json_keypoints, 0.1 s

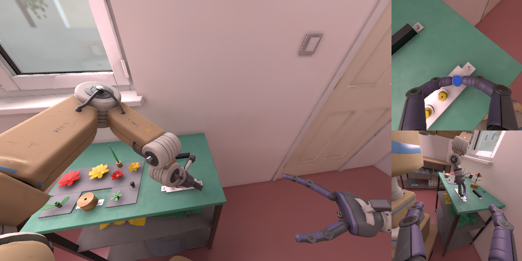R 357 -155 168, -8 97 -21, 97 12 19, 126, tips 0 -74 146, 0 74 147. L 403 160 20, 49 -12 -87, -24 -97 0, 14, tips 0 17 130, 0 -14 130. Base. Camera 112 30 530, 75 29 -60, 36 -93 0
{"right": {"points": [366.1, -271.7, 193.3, 285.4, -163.8, 153.4, 427.6, -145.9, 181.8], "thumb": [0.0, -74.4, 146.1], "index": [0.0, 73.6, 146.7]}, "left": {"points": [344.9, 174.5, 124.2, 399.0, 143.1, 20.3, 407.3, 176.4, 20.3], "thumb": [0.0, 16.8, 129.6], "index": [0.0, -14.0, 130.0]}, "base": [0.0, 0.0, 0.000]}

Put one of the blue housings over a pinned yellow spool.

{"right": {"points": [366.3, -271.4, 193.4, 285.6, -163.6, 153.3, 427.8, -145.6, 181.8]}, "left": {"points": [343.4, 175.1, 123.9, 399.3, 150.6, 20.1, 404.1, 170.0, 20.0], "thumb": [0.0, 15.7, 129.3], "index": [0.0, -10.5, 128.5]}}
